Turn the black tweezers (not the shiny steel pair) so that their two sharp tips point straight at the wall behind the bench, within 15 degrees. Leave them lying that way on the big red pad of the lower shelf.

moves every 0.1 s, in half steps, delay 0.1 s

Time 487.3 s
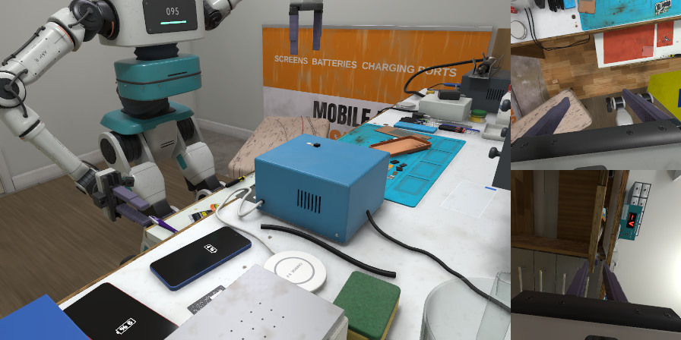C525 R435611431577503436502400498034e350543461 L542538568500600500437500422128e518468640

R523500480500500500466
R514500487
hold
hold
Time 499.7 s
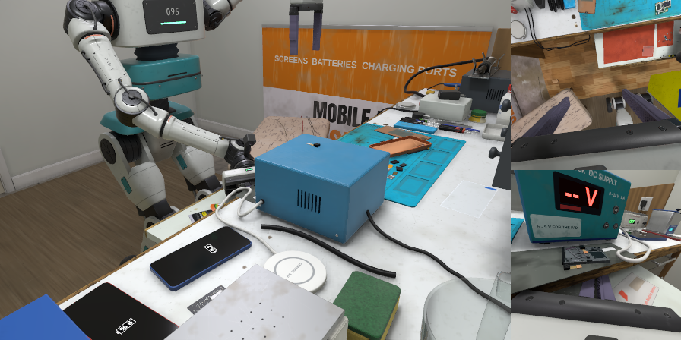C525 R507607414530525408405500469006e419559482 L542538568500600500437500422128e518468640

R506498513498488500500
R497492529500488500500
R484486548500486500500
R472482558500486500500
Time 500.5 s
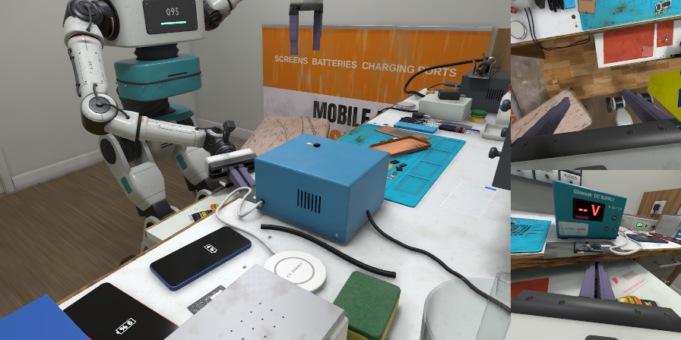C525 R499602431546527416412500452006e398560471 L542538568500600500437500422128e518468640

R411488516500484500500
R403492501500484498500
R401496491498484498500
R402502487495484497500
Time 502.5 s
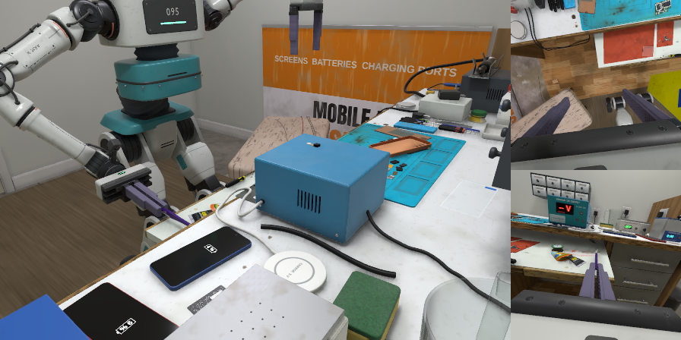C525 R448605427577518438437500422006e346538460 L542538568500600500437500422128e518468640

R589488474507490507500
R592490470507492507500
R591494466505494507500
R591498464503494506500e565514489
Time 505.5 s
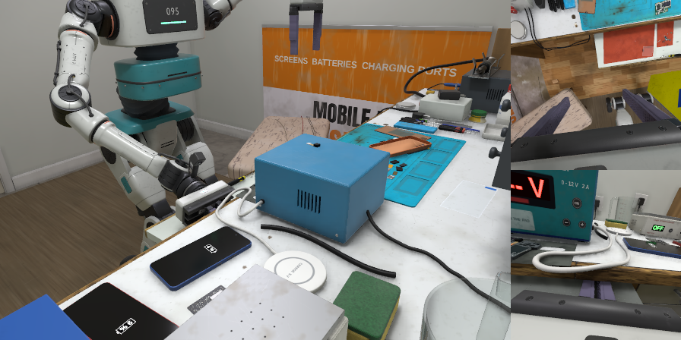C525 R498607396569525432430500429006e390552461 L542538568500600500437500422128e518468640

R470498481502496502500
R474498480502490500500
R479498483500490500500
R484498489500494500500
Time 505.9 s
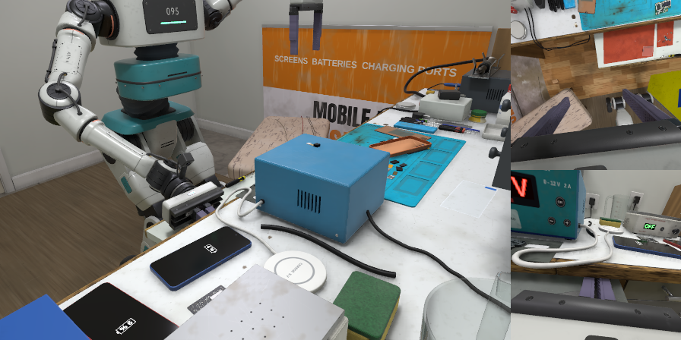C525 R492607392570526434432500427006e384550459 L542538568500600500437500422128e518468640

R493498495500496500500
hold
hold
hold
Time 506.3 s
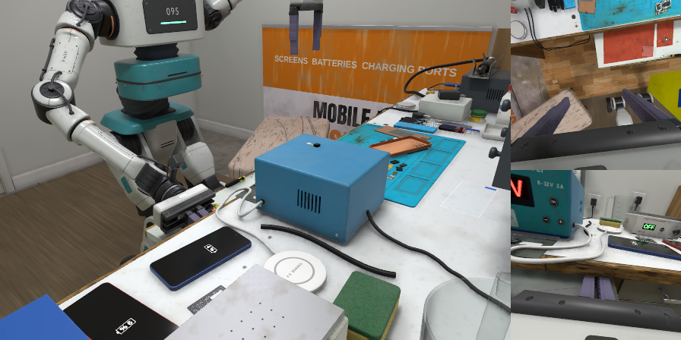C525 R490607391573526436434500425006e382549459 L542538568500600500437500422128e518468640

R502498512
R501496526500502500500
R487492543500504500500
R472486558500504500500
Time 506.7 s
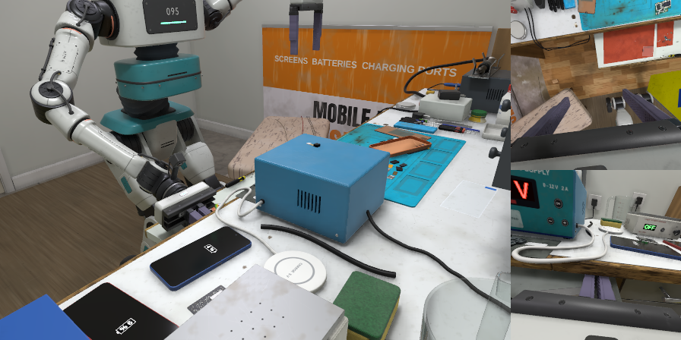C525 R490606394572526436434500425006e381549459 L542538568500600500437500422128e518468640

R454482563502506500500e447480489
R440484563502506502500
R432486565500506502500
R429492567500506500500
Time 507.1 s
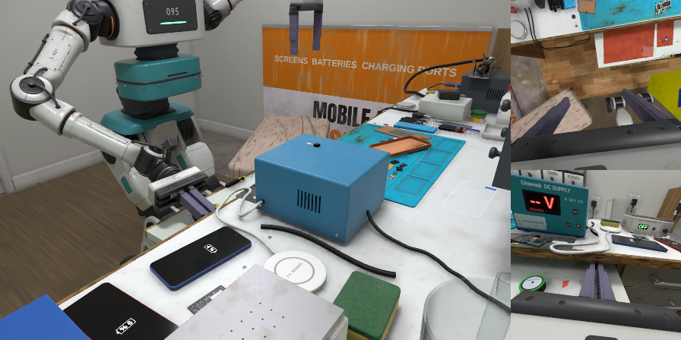C525 R480603407569528433431500428006e370545457 L542538568500600500437500422128e518468640

R428498564497508496500
R427502560495508493500
R428506553492508491500
R429510547490508492500
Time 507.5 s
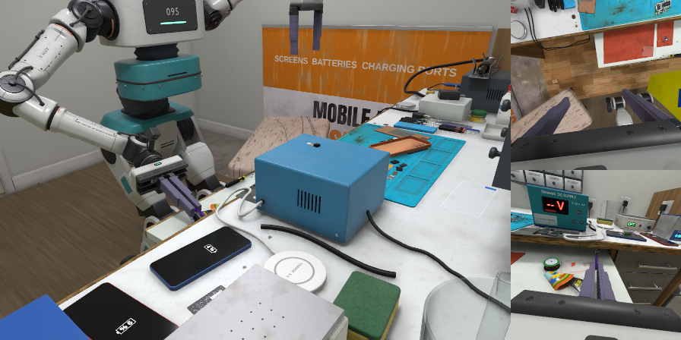C525 R464602422566526429427500432006e358544459 L542538568500600500437500422128e518468640

R436514542490506492500e480512514
R445514536490506492500e488514512
R454514528490506492500
R459516523491504494500
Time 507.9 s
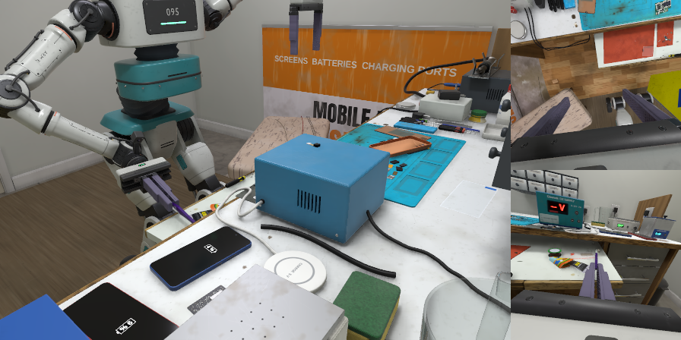C525 R450605431563517425423500436006e353546462 L542538568500600500437500422128e518468640

R476512512
R492504503498500498500
hold
hold
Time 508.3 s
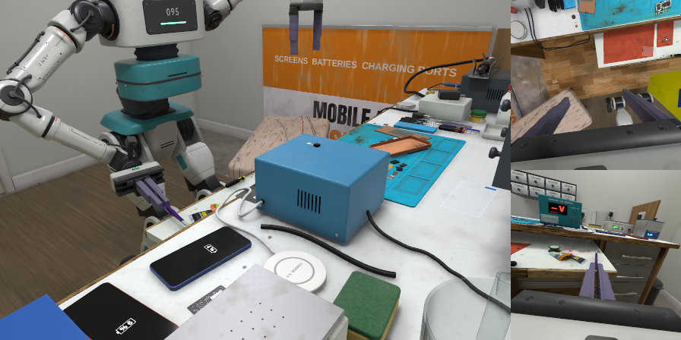C525 R445607435563512423422500437006e351548464 L542538568500600500437500422128e518468640

R495498493476496525500
R489498486450490549500
R487498484441488559500
R487500486441490559500
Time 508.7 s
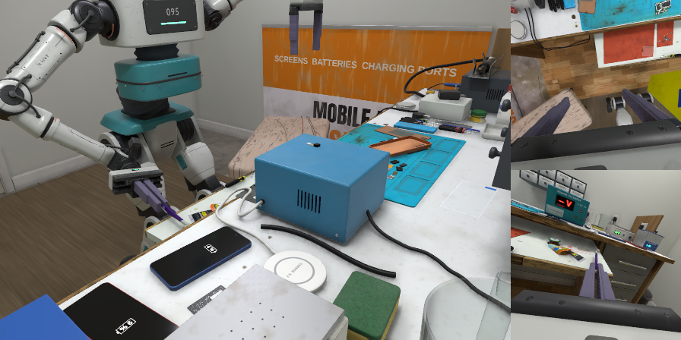C525 R443607433563509423427474437006e351548464 L542538568500600500437500422128e518468640

R487498486439492559500
R487500486439492559500e505490493
R487504486436492562500e507492493
R487508486434492564500e505496495
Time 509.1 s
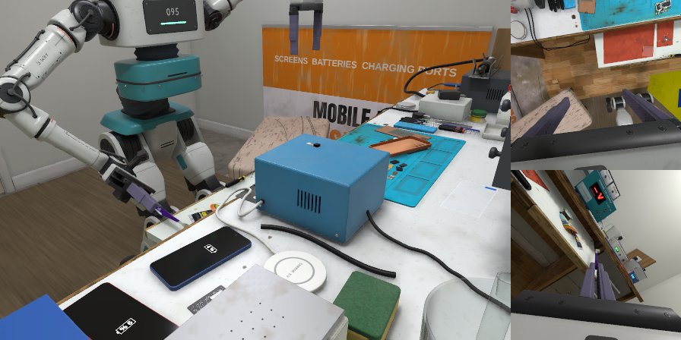C525 R440607430566504425462416462006e352546462 L542538568500600500437500422128e518468640

R490512490447494554500
R495514495462498537500
R498516498478500522500
R498516500488500512528
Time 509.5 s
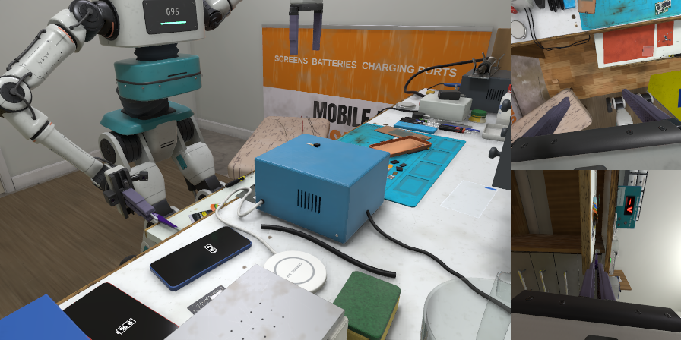C525 R439609428568501427495400494006e353546462 L542538568500600500437500422128e518468640

R500510502
hold
hold
hold
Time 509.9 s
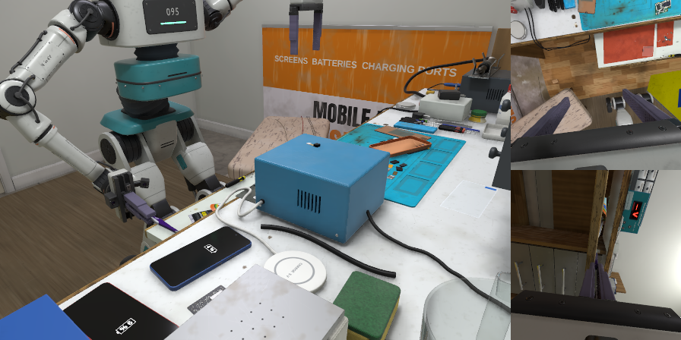C525 R438611428568501426500400500006e354548463 L542538568500600500437500422128e518468640

hold
hold
hold
hold
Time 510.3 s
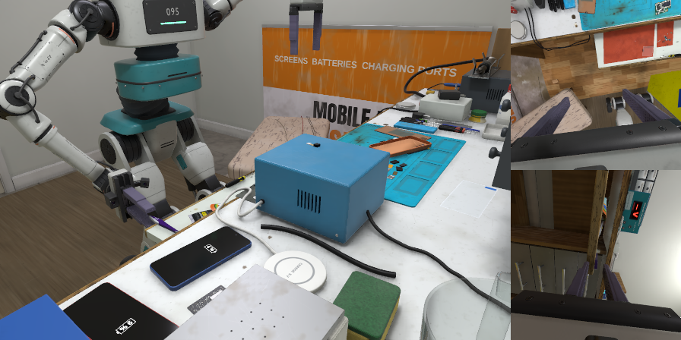C525 R438611428568501426500400499034e354548463 L542538568500600500437500422128e518468640

hold
R491500506531500470500
R484500513565498442500
R484498515575500432500
R492498512575502432500
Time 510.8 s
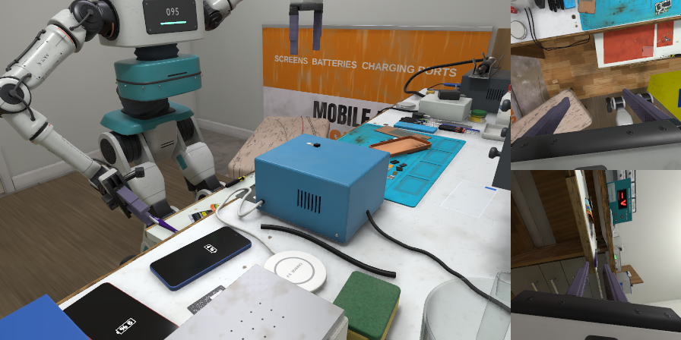C525 R436611430569504428473409469034e351546463 L542538568500600500437500422128e518468640

R497500505575502432500e491488497
R498500500575504432500
R500500500577506432500
R500500500577508432500
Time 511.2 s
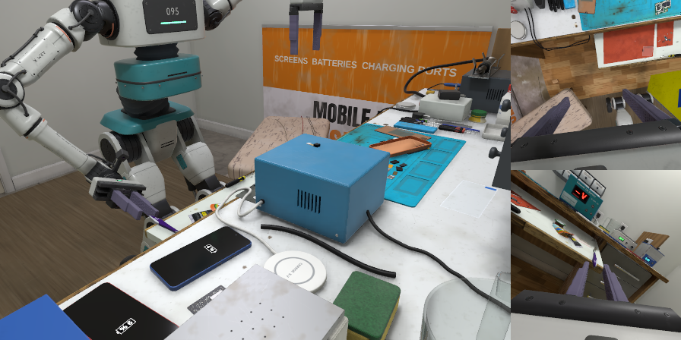C525 R435611431570508429436465432034e348544463 L542538568500600500437500422128e518468640

R500498500578508433500
R500498500578508433500
R500498500578510433500e495490497
R500500500578512435500
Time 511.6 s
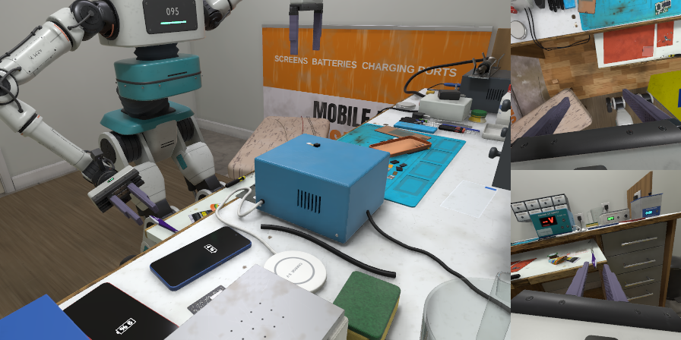C525 R435611431571513431433541438034e345542463 L542538568500600500437500422128e518468640

R502498498578514435500
R500500498578514435500
R500498498578516437500
R500498500580516437500
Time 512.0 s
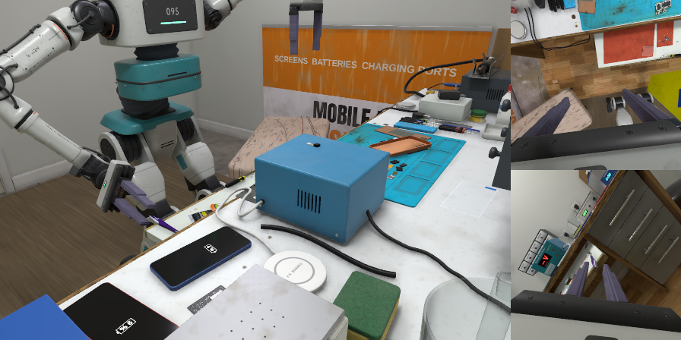C525 R435610431572517433464592486034e343539463 L542538568500600500437500422128e518468640

R502498500581518439500
R502498500581518441500e495482495
R500496498579520441500
R502496500581522441500
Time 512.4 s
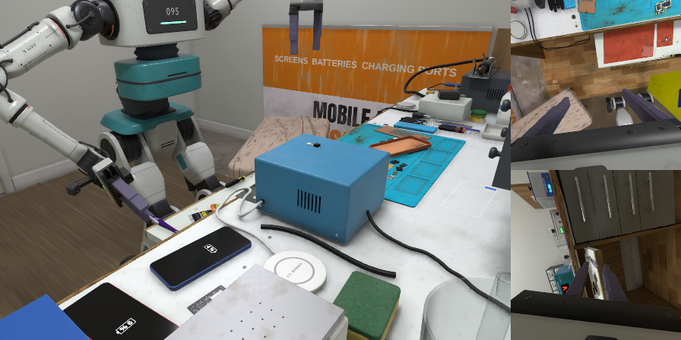C525 R436610430572524435512588545034e341536462 L542538568500600500437500422128e518468640

R507496495582524445500
R512494490582526449500
R518490487583530451500
R520488486577528454500
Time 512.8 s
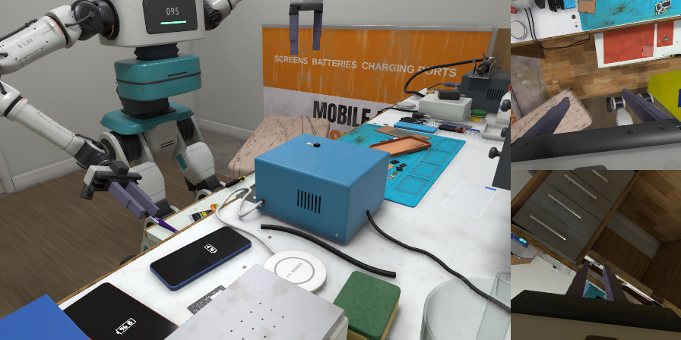C525 R438609429572532438552534578034e339532462 L542538568500600500437500422128e518468640

R515492491548518471500
R506498497517506491500
R500500500
hold
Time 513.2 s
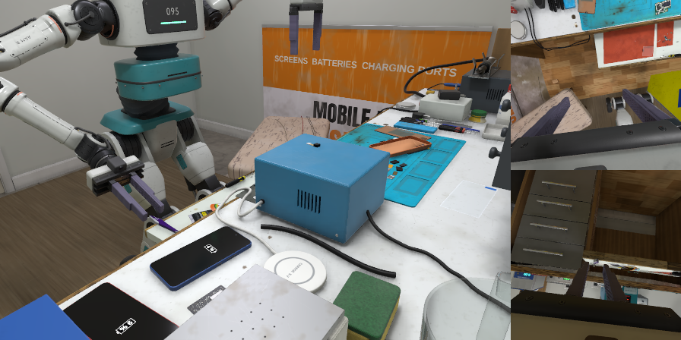C525 R440607427571538441564500577034e339529461 L542538568500600500437500422128e518468640

hold
hold
R513502492
R523504482
R524506484
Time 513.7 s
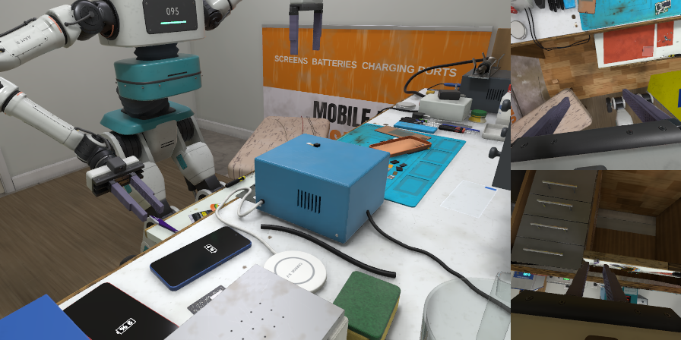C525 R442607426571537441564500577034e340531461 L542538568500600500437500422128e518468640

R516506487
R511506492
R507506493
hold
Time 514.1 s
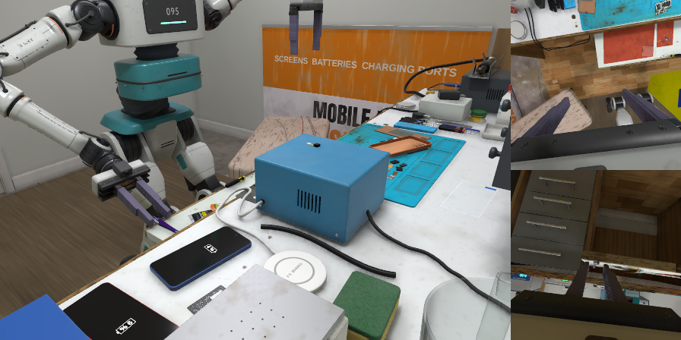C525 R445609423571537441564500577034e341533461 L542538568500600500437500422128e518468640

hold
R500500500500500500466
hold
hold
hold
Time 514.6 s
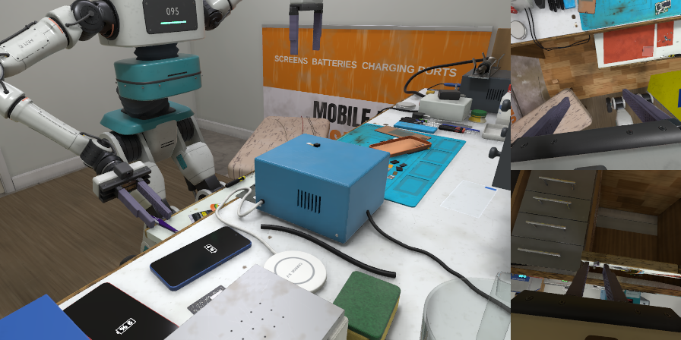C525 R445609423571537441564500577033e342533461 L542538568500600500437500422128e518468640

hold
hold
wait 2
R491486508
R482472515
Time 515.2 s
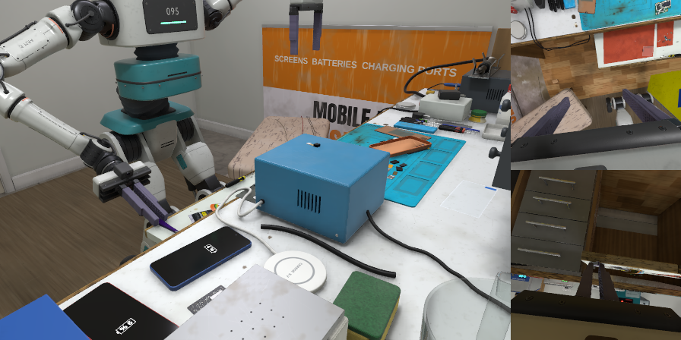C525 R445609423571537441564500577013e342533461 L542538568500600500437500422128e518468640

R470456524
R463446531
R464442529493496505500
R472446523482490513500
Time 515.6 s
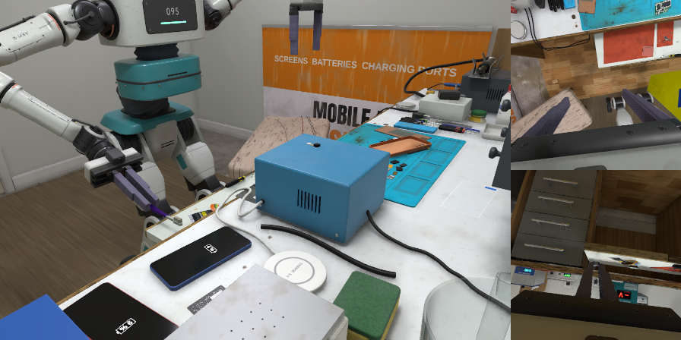C525 R439600428571538441564500577013e336524461 L542538568500600500437500422128e518468640

R480452516459478532500
R486458511438468550500
R493474505431466555500
R498488502432466553500
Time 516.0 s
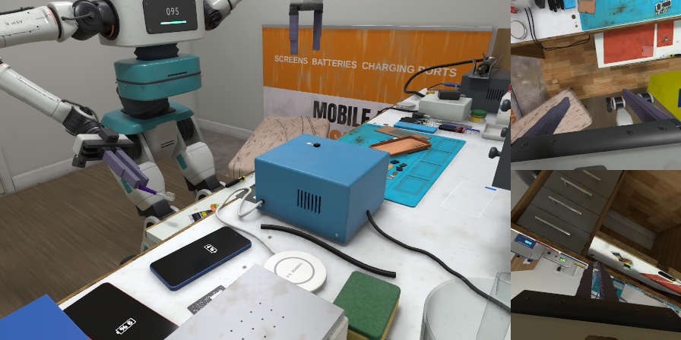C525 R434589432571538441547537580013e333512462 L542538568500600500437500422128e518468640

R502498498430464553500
R505500495427464556500
R507500495421464559500
R507500495417464559500
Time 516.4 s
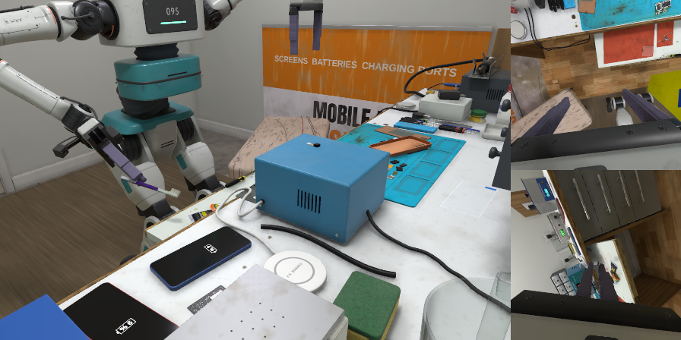C525 R435588432572536440501585552013e333512462 L542538568500600500437500422128e518468640

R507502493417466559500
R507502493417468559500
R509502492419468559500
R509502494423470558500
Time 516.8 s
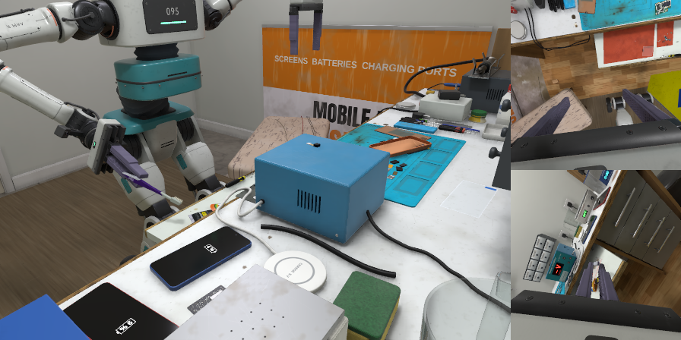C525 R436588430572531438452587489013e334516461 L542538568500600500437500422128e518468640

R509502492426474554500
R509502492431478549500
R507504493441482543500e511512494
R505504493450486537500
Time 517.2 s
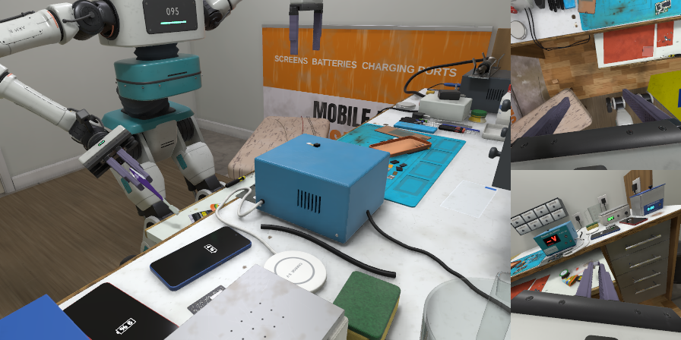C525 R438589429572526436432541439013e335520461 L542538568500600500437500422128e518468640

R507504495460488527500
R504508499473492521500
R500512500486496511500
R498518502494498503500
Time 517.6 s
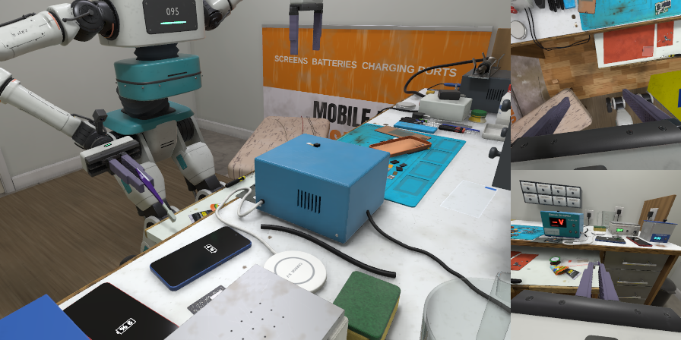C525 R439590428572523435433504426013e337522460 L542538568500600500437500422128e518468640

R495532505
R493542505
R493546505
R491544506500500502500
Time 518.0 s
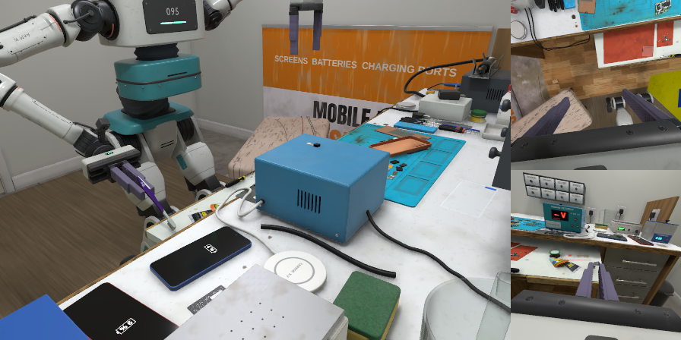C525 R438596429573522435433501425013e338527461 L542538568500600500437500422128e518468640

R493538505
R495532505
R497528505
R496522503
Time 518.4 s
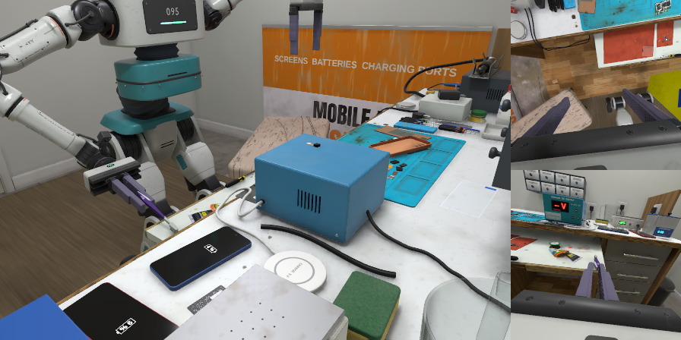C525 R437605430573523435433500425014e340533462 L542538568500600500437500422128e518468640

R498512500
hold
hold
hold
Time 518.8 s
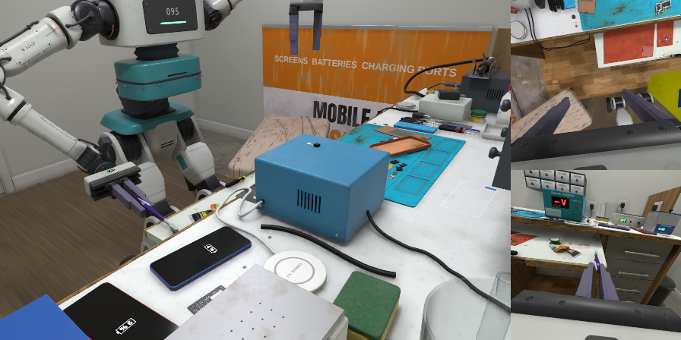C525 R436608430573523435433500425013e341534462 L542538568500600500437500422128e518468640

R513488492500502500500
R527480483
R545482470500502500500
R557490457
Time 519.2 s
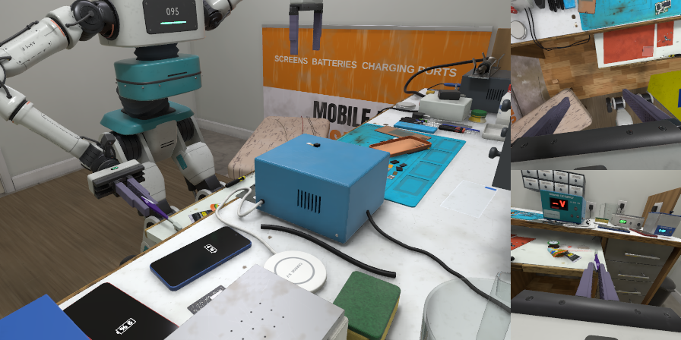C525 R440605428572523434433500426013e341534462 L542538568500600500437500422128e518468640

R572496447500504500500
R583498439
R584498436500504502500
R582498437500504502500e565528490
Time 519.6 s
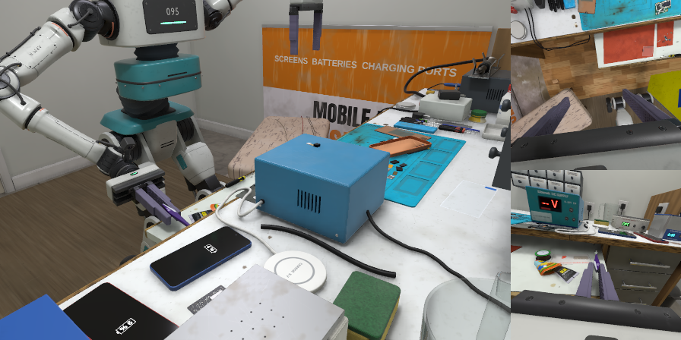C525 R457604415570522433431500428013e350541460 L542538568500600500437500422128e518468640

R583500439500504500500e572526491
R581502439500504500500
R570502445500504500500
R559502453500504502500
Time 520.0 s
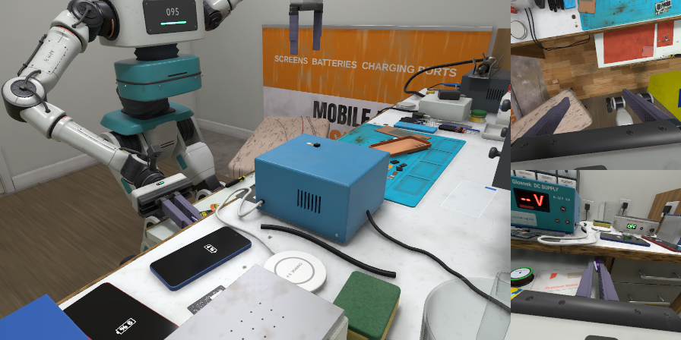C525 R475604401568522431429500430013e365547459 L542538568500600500437500422128e518468640

R552504458500504500500
R546506463498502498500
R541506468498502498500
R535506469497502496500
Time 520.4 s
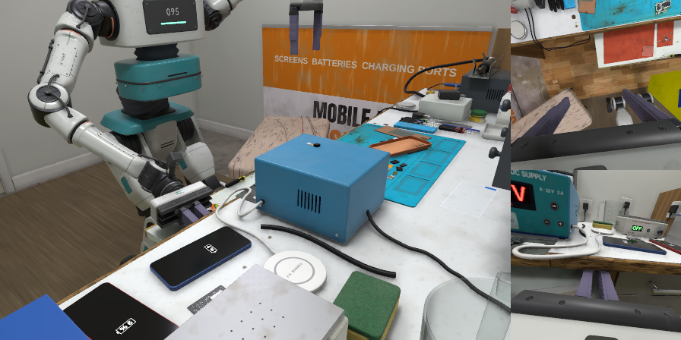C525 R487605391567521429427500431013e382552460 L542538568500600500437500422128e518468640

R528506475497502496500
R521504480
R512502490498500500500
hold
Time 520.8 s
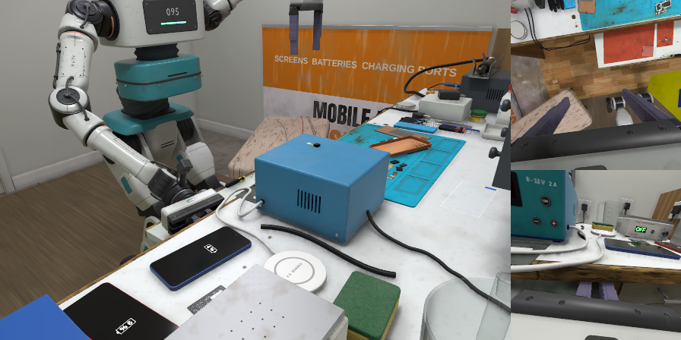C525 R492606387567519428427500432013e389553462 L542538568500600500437500422128e518468640

hold
hold
R498502500502500500500
R498502500504500501500
R500502500
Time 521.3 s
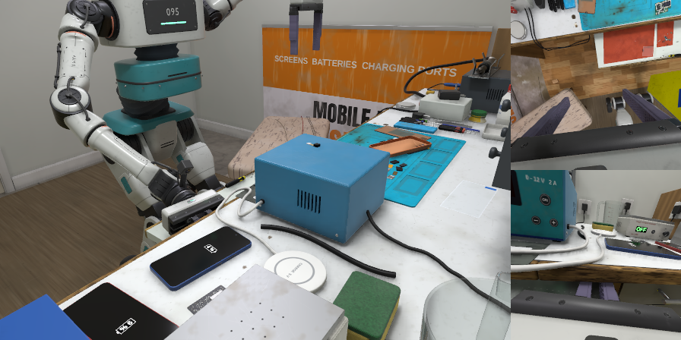C525 R492606387567519428427500432013e389553462 L542538568500600500437500422128e518468640

R500502502502500502500
R493502507505500503500
R484500511505498505500
R475500517505496505500
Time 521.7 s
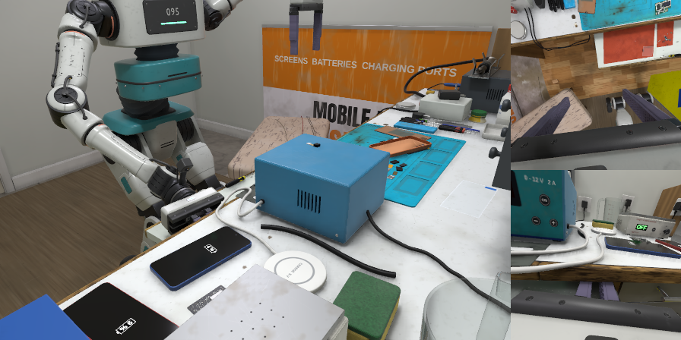C525 R491606388567523429427501432013e388553462 L542538568500600500437500422128e518468640

R467498520507496507500
R457498524507494507500
R454498526505492505500
R452500529505492503500
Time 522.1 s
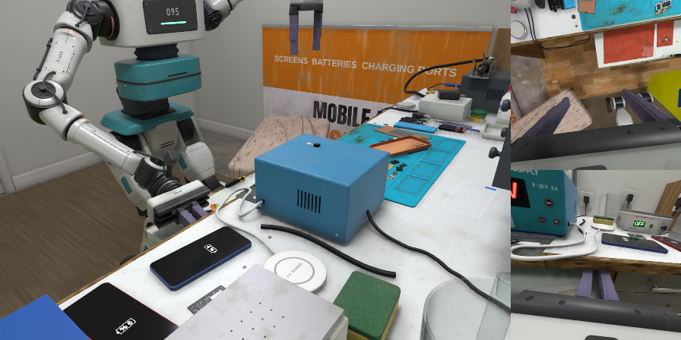C525 R483606393568529432429500429013e377549458 L542538568500600500437500422128e518468640

R452502529505492503500
R450502527503492504500
R450502527503492504500e452470494
R452500527503492504500
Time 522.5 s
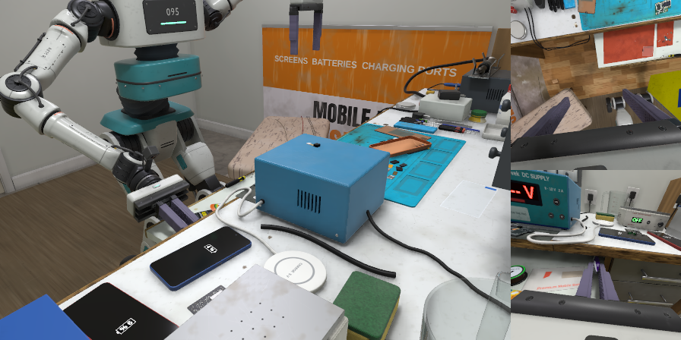C525 R472606399571532437434501425013e364544457 L542538568500600500437500422128e518468640

R452500527503492504500
R450502529503492504500
R452502529503492504500
R454500528503494504500
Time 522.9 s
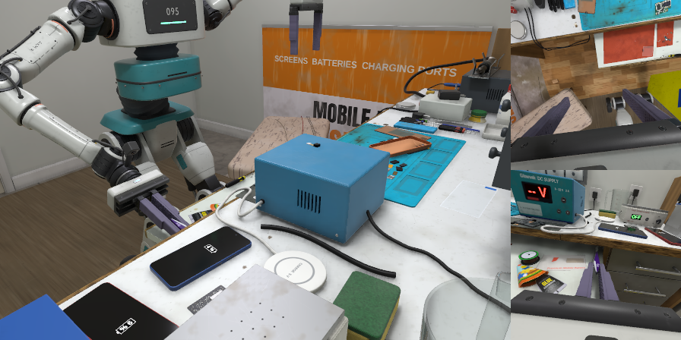C525 R461606406574535442438500421013e354537457 L542538568500600500437500422128e518468640

R455500530503496504500
R455500532503498504500
R455502532503498504500
R457502532503498504500
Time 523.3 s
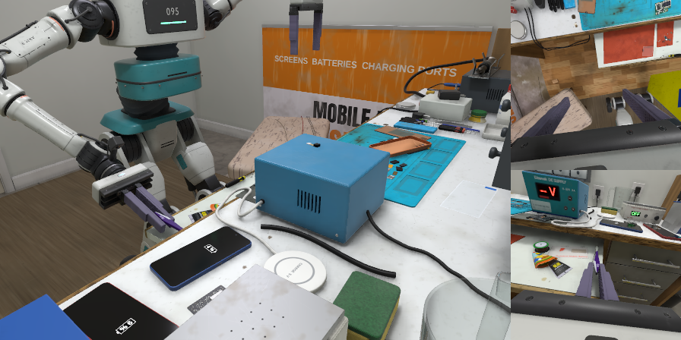C525 R451606413574538445440500420013e346531458 L542538568500600500437500422128e518468640

R459502532503498504500
R464500527503500504500
R471502521503500504500
R478502516503498504500
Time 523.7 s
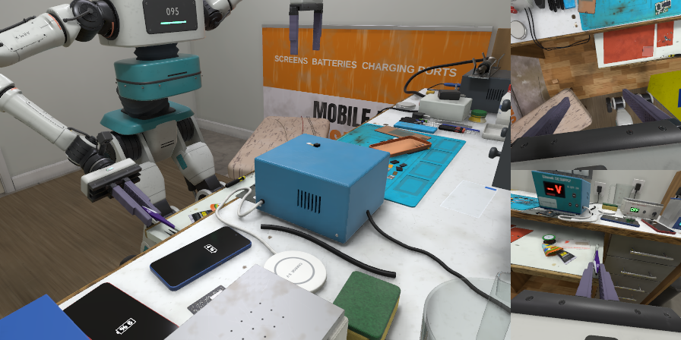C525 R442606419574541446441500419013e340526459 L542538568500600500437500422128e518468640

R484502511
R493500505
hold
hold
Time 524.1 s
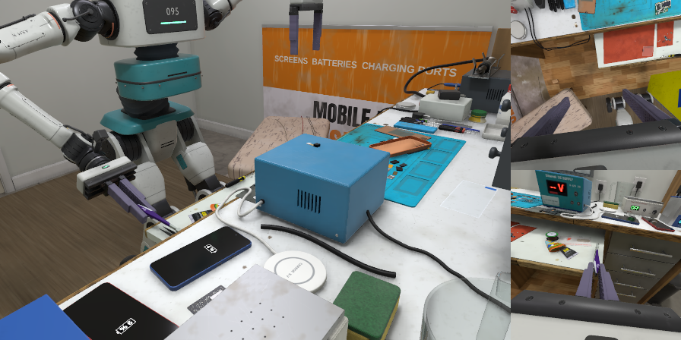C525 R440606422574542447442500419013e338523460 L542538568500600500437500422128e518468640

R498482500
R497460505506504497500
R499432516526516475500
R503416526547528453500
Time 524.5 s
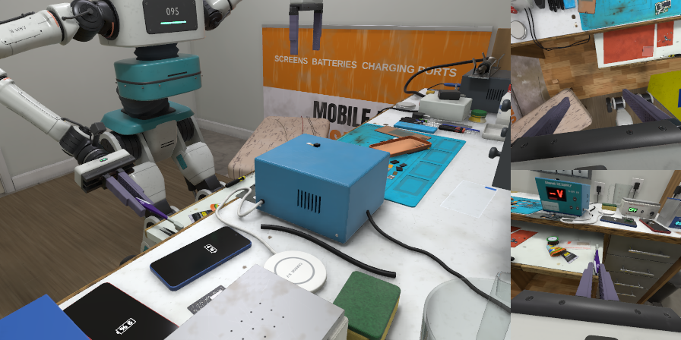C525 R439600422573542447439506421013e337520460 L542538568500600500437500422128e518468640

R514430532558532447500
R530452533564532448500
R543466537566532450500
R552472542566532450500
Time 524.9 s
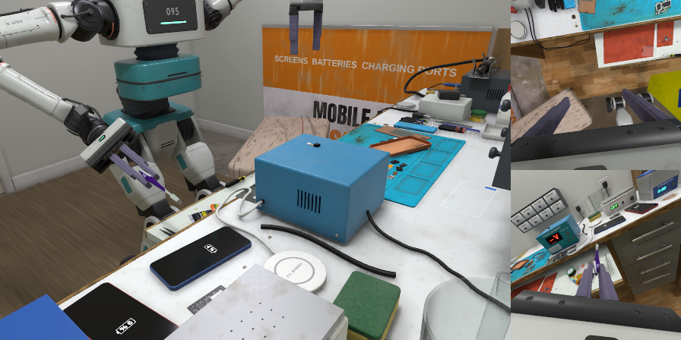C525 R444586430576537446437561453013e334514461 L542538568500600500437500422128e518468640

R557476545568530449500
R561480546568528449500
R561486546569528451500e535548490
R561488546571530453500e537556493
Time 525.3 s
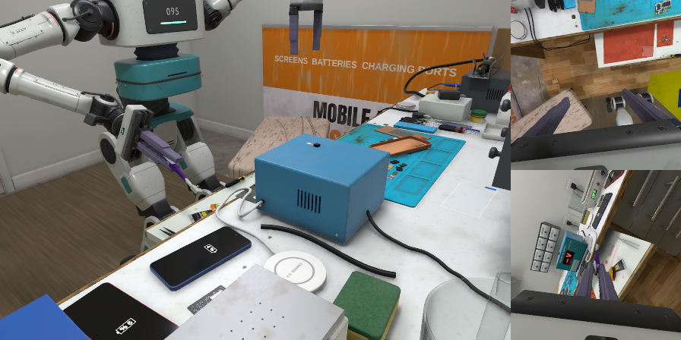C525 R456582439577535447463593507013e338522459 L542538568500600500437500422128e518468640

R561490546573530453500e540562499
R562494550577530452500e545564502
R564492552579530452500
R564496552579530455500
